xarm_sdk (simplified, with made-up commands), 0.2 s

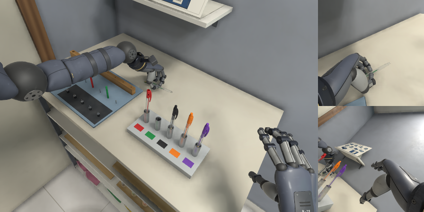R 542 -253 180, 67 60 -43, 32 29 90, 96, tips 15 -12 123, 21 106 124, 4 106 125, -13 107 122, -28 104 102. L 723 161 20, 0 -32 -95, -100 1 -1, 0, tips 18 -36 106, 19 -55 108, 6 -44 65, -10 -43 58, -21 -41 53. Base. Camera 214 -182 553, 58 38 -72, 61 -79 8
right.set_servo_cartesian([541.8, -253.3, 180.4, 115.3, 0.0, 131.9])
right.set_gripper_position(850)
right.move_thumb(15.0, -12.1, 123.1)
right.move_index(21.1, 105.7, 124.2)
right.move_middle(4.0, 106.4, 125.3)
right.move_ring(-12.5, 106.7, 121.6)
right.move_little(-28.2, 104.4, 102.2)
left.set_servo_cartesian([722.6, 160.6, 19.7, -179.7, -18.7, -90.8])
left.set_gripper_position(0)
left.move_thumb(17.6, -36.5, 106.5)
left.move_index(18.9, -55.4, 108.4)
left.move_middle(6.1, -44.2, 64.7)
left.move_ring(-9.7, -42.6, 57.5)
left.move_little(-21.5, -40.7, 52.7)
base.move(0.0, 0.0, 0.0)

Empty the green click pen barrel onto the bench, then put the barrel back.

right.set_servo_cartesian([541.8, -253.1, 180.4, 115.3, 0.0, 131.9])
right.move_thumb(14.9, -12.0, 123.1)
right.move_index(21.1, 105.6, 124.3)
right.move_middle(3.9, 106.3, 125.3)
right.move_ring(-12.6, 106.7, 121.6)
right.move_little(-28.2, 104.3, 102.2)
left.set_servo_cartesian([731.0, 170.4, 21.9, -179.7, -21.4, -88.4])
left.move_thumb(18.5, -41.1, 104.4)
left.move_index(19.6, -52.0, 106.4)
left.move_middle(6.0, -44.2, 64.6)
left.move_ring(-9.8, -41.9, 58.1)
left.move_little(-21.4, -40.9, 53.0)
base.move(0.1, 0.0, 0.0)
